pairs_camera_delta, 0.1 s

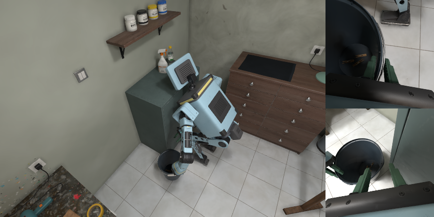R 144 327 1823, -58 72 38, -42 -66 62, 46. L 196 629 1777, 35 25 90, 78 45 -43, 20. Camera 1949, -9 -71 -70

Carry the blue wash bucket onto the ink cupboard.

R: position x=-7 y=+21 z=+11 rotation rx=-2.1 ry=-0.1 rz=-2.9 | L: position x=+27 y=+1 z=-6 rotation rx=+0.4 ry=+5.1 rz=+4.5 grip=-20
